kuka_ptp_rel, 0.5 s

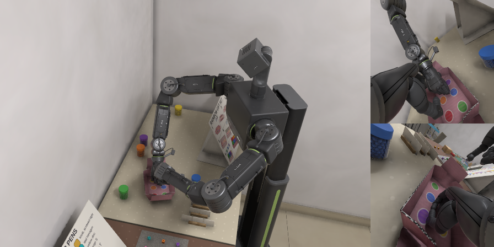R joints 82 28 -138 89 -27 7 98, 440 -80 -4, 0 1 -100, 16 99 1, 0, tips 15 34 87, 16 44 87, 5 36 59, -8 34 53, -18 33 48. L joints 68 35 -96 96 109 -36 -53, 441 -8 114, -2 -21 -98, 7 98 -21, 28, tips 12 -11 91, 13 -67 91, 6 -37 62, -8 -34 55, -18 -33 50. Torso joints 779. Base. Camera 697 1204 1335, -22 -78 -59, -97 23 6

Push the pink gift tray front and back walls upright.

L: PTP_REL {A1 4.74, A2 3.40, A3 -7.59, A4 6.55, A5 -16.24, A6 12.95, A7 31.21}
L: GRIP(27.9)
